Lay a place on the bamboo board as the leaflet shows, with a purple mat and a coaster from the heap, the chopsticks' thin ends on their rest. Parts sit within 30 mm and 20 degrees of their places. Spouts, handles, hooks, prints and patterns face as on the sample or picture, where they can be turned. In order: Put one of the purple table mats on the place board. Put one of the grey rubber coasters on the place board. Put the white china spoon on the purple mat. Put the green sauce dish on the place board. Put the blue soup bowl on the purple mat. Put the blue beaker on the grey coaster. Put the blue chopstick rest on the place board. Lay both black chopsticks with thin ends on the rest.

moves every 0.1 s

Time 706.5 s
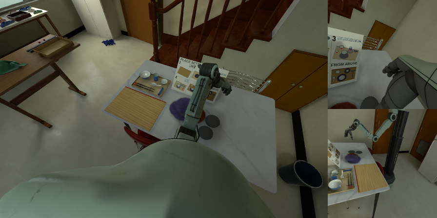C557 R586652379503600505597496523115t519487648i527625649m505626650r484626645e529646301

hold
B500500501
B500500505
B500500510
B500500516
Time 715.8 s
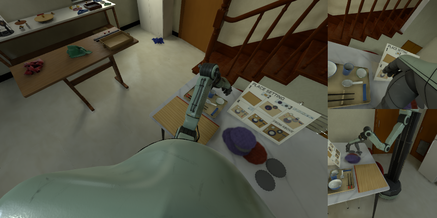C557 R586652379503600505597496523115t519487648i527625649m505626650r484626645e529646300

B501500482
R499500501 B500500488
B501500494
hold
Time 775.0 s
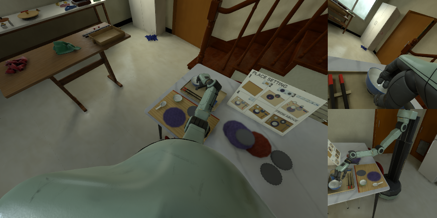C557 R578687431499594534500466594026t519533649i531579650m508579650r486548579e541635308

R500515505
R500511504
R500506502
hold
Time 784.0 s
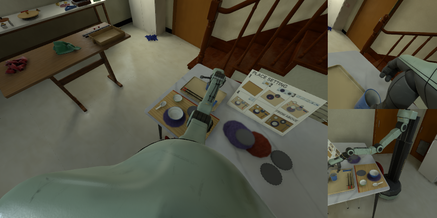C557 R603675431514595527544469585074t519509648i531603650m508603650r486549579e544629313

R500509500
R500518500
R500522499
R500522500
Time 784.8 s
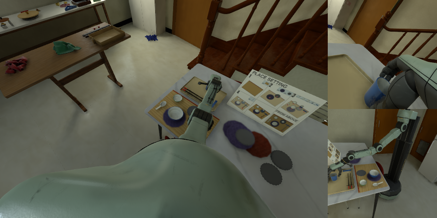C557 R603690431514595527544469585074t519509648i531603650m508603650r486549579e544627314

R500504500
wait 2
Rt500503500i500498500m500498500
Rt500507500i500495500m500495500
Ri500495500
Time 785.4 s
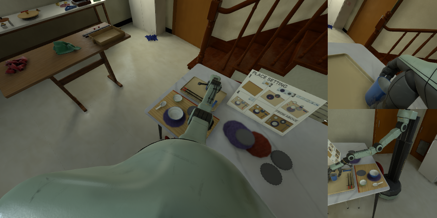C557 R603690431514595527544469585070t520512648i531601650m508601650r486549579e545627315

Rt500506500i500495500m500495500
Rt500504500i500495500m500495500
Rt500504500i500495500m500495500
Ri500495500m500495500
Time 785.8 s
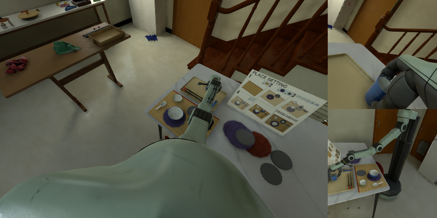C557 R603690431514595527544469585057t520518648i531594650m508594650r486549579e545627315

Rt500504500i500495500m500495500
Ri500495500m500495500
Rt500506500i500498500m500498500
Rt501522496i499491498m500491497r500500498
Rt503537491i498484497m500484495r500500496
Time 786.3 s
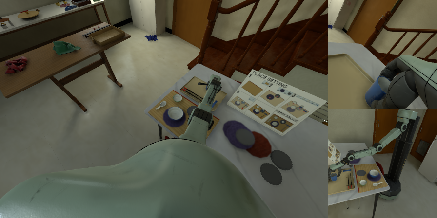C557 R603690431514595527544469585051t520520649i531591650m508591650r486549579e545627315

Rt504541488i498480496m499481494
R500494500t504542488i498479496m499480494r500500497
R500488499i498478495m499479493r500500497
R500483499t504542487m500480494r500500497
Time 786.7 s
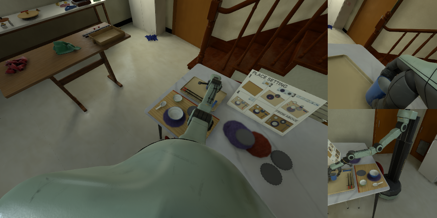C557 R602688431514595527544469585048t520522649i530589650m507589649r486549574e544628314

R499480499r500501497
R498482497r500501497
R496487495
R497492496r500501497
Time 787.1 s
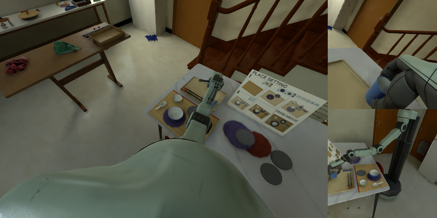C557 R602681430514595527544469585048t520521649i531589650m508589649r486550571e543631311

hold
hold
Rr500502498
R499500498
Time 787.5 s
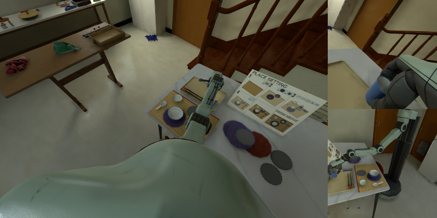C557 R601680429514595527544469585048t520521649i531589650m508589649r486551568e542632311

R493500488
R486500478
R480501470
R477501466
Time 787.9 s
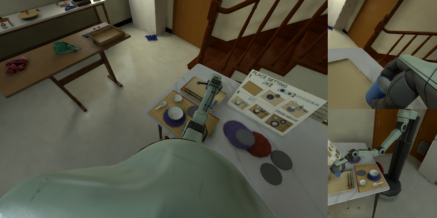C557 R596680421514595527544469584048t520521649i531589650m508589649r486552567e537642302

R475502462
R474503460
R473503458
R473503457499499501500
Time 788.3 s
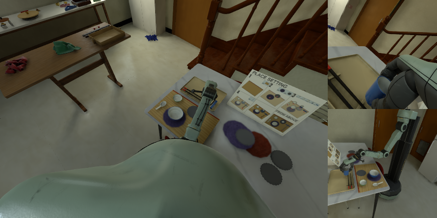C557 R584681403514595528544469584048t520521649i531589650m508589649r486552567e527655286

R473503457
R473503458
R474504461
R476504464
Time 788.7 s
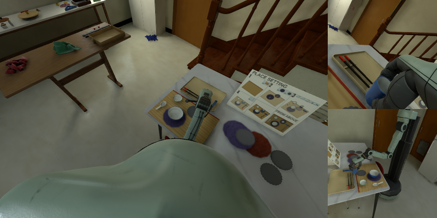C557 R572682385514595528543469585048t520521649i531589650m508589649r486552567e518663268

R480505469
R483506474
R487508480
R490509485500499500500
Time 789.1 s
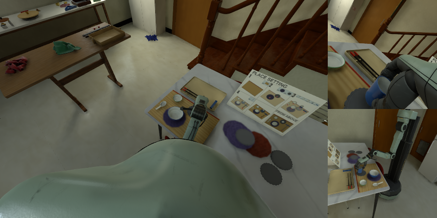C557 R564685373514595527543469585048t520521649i531589650m508589649r486552567e511665256

R494509491
R498509497
R500506500
hold
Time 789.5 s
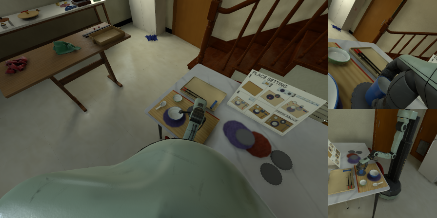C557 R563689371513595528542469585048t520521649i531589650m508589649r486552567e510666253

R500501500
hold
Rt503537490i498483497m500484496
Rt501516498i499493499m500493499
Rt500499500i500500501m500499500
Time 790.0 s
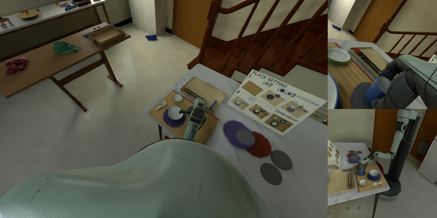C557 R563689371513595528543469585049t520521649i531589650m508589650r486552567e510666253

Ri500500499m500500499
R500501500500499500500i500501500
Rt500500499m500501500
R500500500500499500500t500499500i500502500m500502500
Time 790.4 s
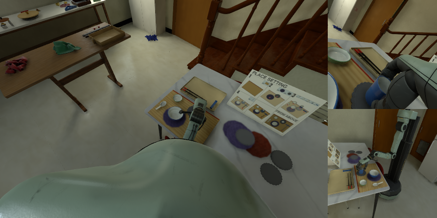C557 R563689371513595528542469586053t520519649i531591650m508591649r486552567e510666253

Rt500494500i500506500m500506500r500499502
R500499500t500491500i500510500m500510500r500498506
R500491499500501500500t500493500i500509500m500509500
R500482500501503501500t500497500i500504500m500505500r500499506
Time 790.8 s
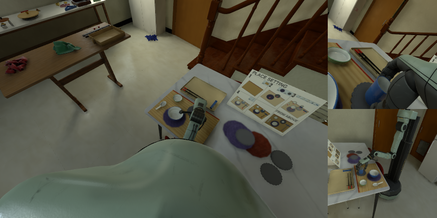C557 R563687371513595528542470586069t519512649i531600650m508600649r486550572e510666253

R501474501502507502500t500501500m500500501r500499506
R503470501502512503500i500498500m500498500r500499506
R509471504502514503500r500499504
R516475507502514503500i500499500m500499500r500499502
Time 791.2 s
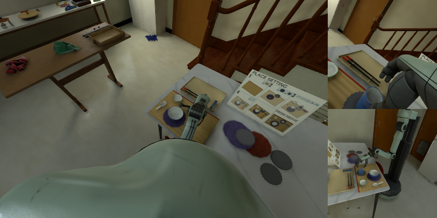C557 R565675372514595529556469577068t519512649i531600650m508600650r486549579e511665258

R521482509502513503500
R522491509502512503500
R515496505501508502500
R506498502
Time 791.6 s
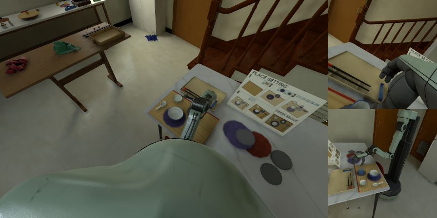C557 R573670375514595529570470565068t519512649i531600650m508600650r486548579e515664265

hold
hold
hold
Rt500498501i499503501m500497499
Rt500492501i496510501m499480490
